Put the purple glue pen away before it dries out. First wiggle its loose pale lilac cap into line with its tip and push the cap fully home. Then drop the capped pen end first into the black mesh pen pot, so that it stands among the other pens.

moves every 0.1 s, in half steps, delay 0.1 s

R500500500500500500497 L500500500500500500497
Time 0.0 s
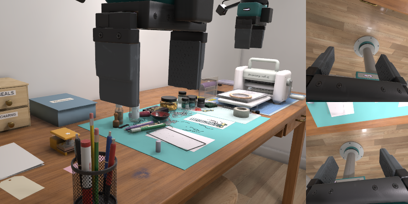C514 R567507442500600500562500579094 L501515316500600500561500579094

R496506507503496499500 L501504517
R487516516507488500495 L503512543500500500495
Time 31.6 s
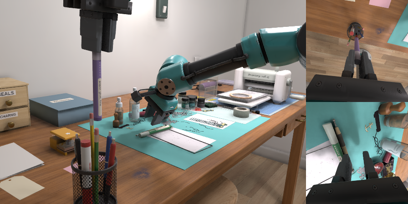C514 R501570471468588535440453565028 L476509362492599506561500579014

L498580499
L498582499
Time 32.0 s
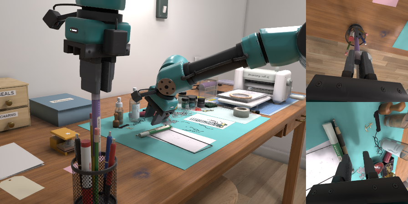C514 R501570471468588535440453565028 L476527362492599506561500579014

L500570500
L500562500
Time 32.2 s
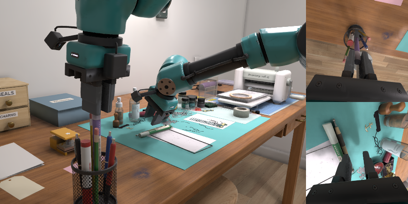C514 R501570471468588535440453565028 L476536362492599506561500579014

L500544500
L500532500
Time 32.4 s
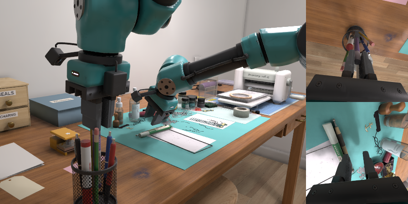C514 R501570471468588535440453565028 L476542362492599506561500579014

L500514500
hold
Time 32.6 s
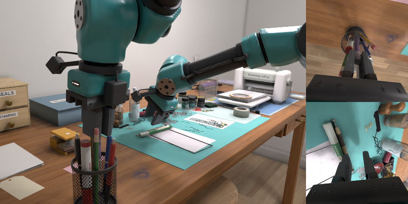C514 R501570471468588535440453565028 L476545362492599506561500579014

hold
hold
L500500500500500500510
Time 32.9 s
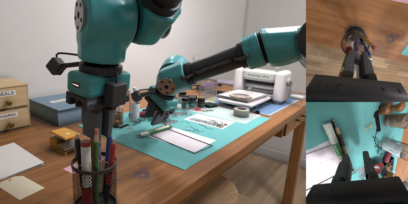C514 R501570471468588535440453565028 L476545362492599506561500579014

L500500500500500500508
hold
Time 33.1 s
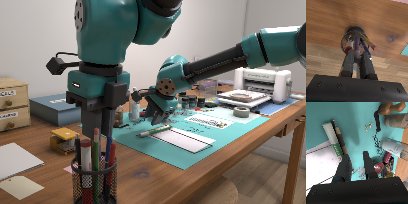C514 R501570471468588535440453565028 L476545362492599506561500579021

hold
L500496500
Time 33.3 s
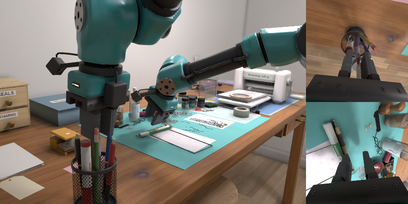C514 R501570471468588535440453565028 L476545362492599506561500579022

L500480500
L500460500
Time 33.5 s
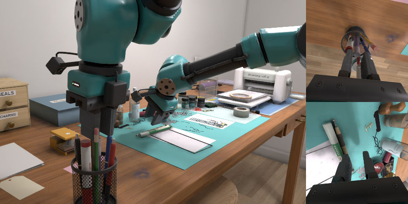C514 R501570471468588535440453565028 L476544362492599506561500579022

L507442497500500500503
L516432494500500500518
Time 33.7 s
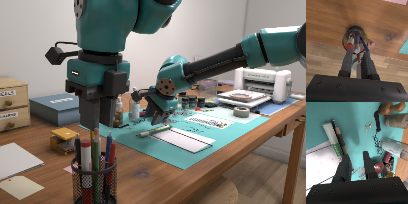C514 R501570471468588535440453565028 L476539362492599507561500579023

L532430487
L544436483500500500516
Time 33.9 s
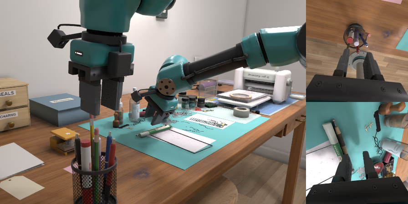C514 R501570471468588535440453565028 L478531361491599507561500579038

L547444483
L537458483
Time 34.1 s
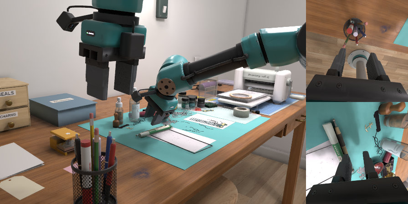C514 R501570471468588534440453565028 L484524359491599507561500579050

L523476491
hold
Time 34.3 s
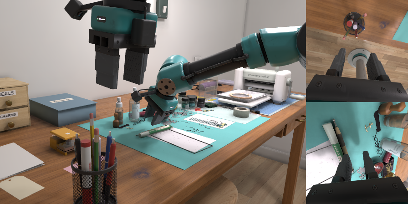C514 R501570471468588534440453565028 L487520358491599507561500579050

hold
hold
R496510502
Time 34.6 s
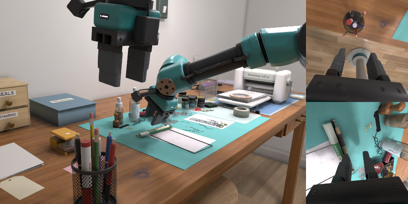C514 R501570471468588535440453565028 L488520358491599507561500579050

R494520506
R495522504
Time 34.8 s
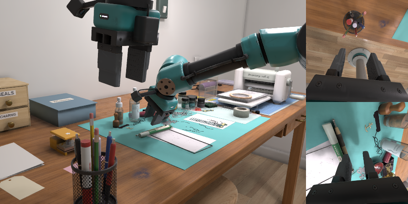C514 R501570471468588535440453565028 L488520358491599507561500579050

R499516502
R499512502
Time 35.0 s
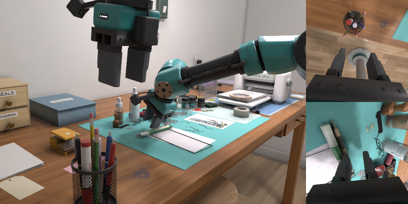C514 R500573471468588534440453565028 L488520358492599507561500579050

R499506502502500501500
R495504504504500505500
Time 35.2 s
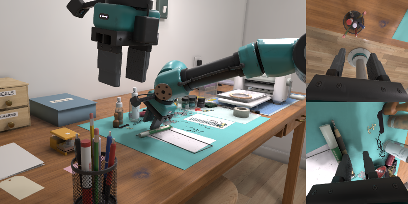C514 R500574472468588535440453565028 L488520358492599507561500579050

R493502507506500506500
R492504509506500506500
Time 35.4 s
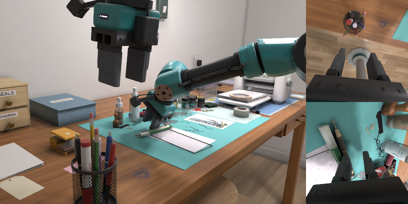C514 R500574472467587536441451564028 L488520358492599507561500579050

R491504506506500506500
R494502506504500505500
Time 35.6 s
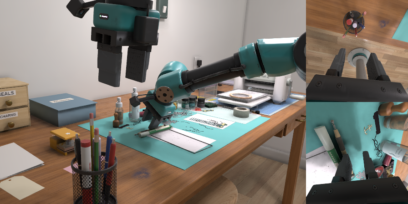C514 R499574473465586538442449563028 L488520358492599507561500579050

R498500503
R499490502
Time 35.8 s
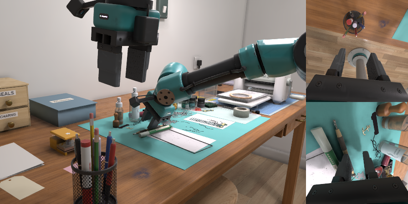C514 R498574473464585539443447562028 L488520358492599507561500579050

R501478498
R504466493
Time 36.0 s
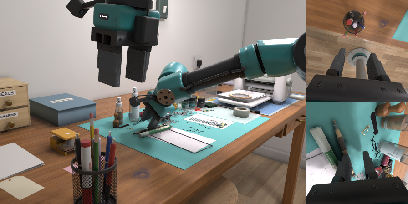C514 R498573474464585539443447562028 L488520358492599507561500579050

R512458489500500500503
R524448485498500499500
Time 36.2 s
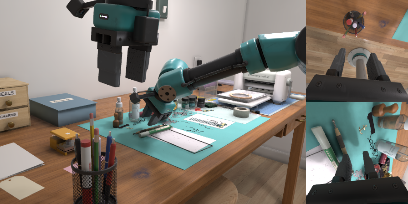C514 R499570473464584539443446562028 L488520358492599507561500579050

R535442482495500497510
R551440481491500492500
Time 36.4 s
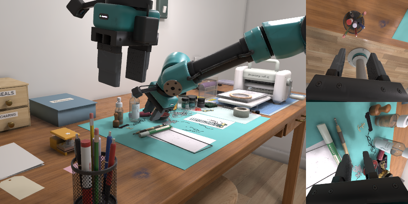C514 R501564471464585539443447562028 L488520358492599507561500579050

R562444481487500487517
R569446483485500486500
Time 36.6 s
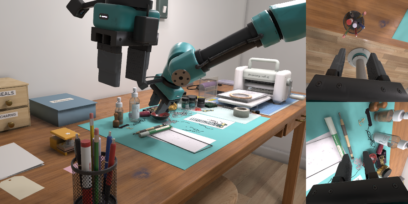C514 R506558469466587537441450564028 L488520358492599507561500579050

R569446483486500489513
R559452486488500490500
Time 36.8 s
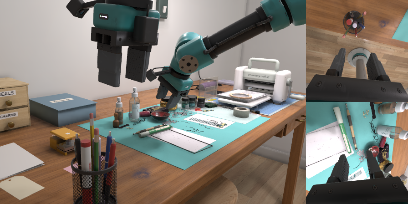C514 R514552467470590532439456566046 L488520358492599507561500579050

R545464489489500491500
R524482492
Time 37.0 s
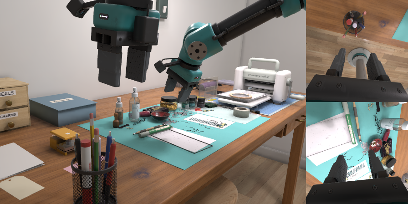C514 R520546466474592528438461568050 L488520358492599507561500579050

R508494498498500496500
R500500500
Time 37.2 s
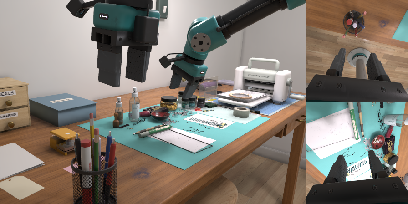C514 R524544465475593526437464569050 L488520358492599507561500579050

hold
R500500500
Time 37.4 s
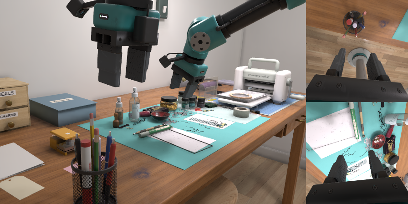C514 R524544465476594526436465569050 L488520358492599507561500579050

hold
hold
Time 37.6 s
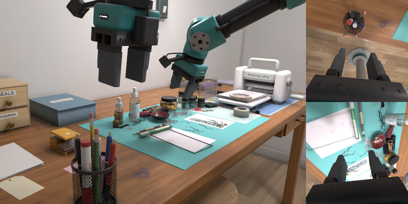C514 R524544465476594526436465569050 L488520358492599507561500579050

hold
hold
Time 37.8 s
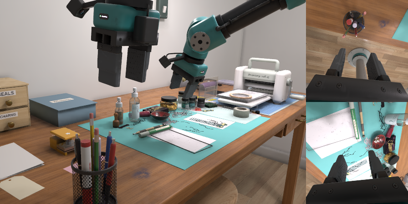C514 R524544465476594526436465569050 L488520358492599507561500579050

hold
hold
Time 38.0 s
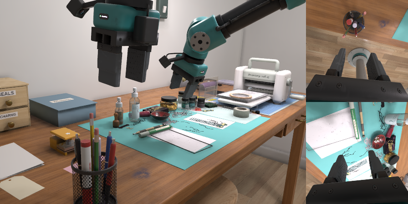C514 R524544465476594526436465569050 L488520358492599507561500579050

hold
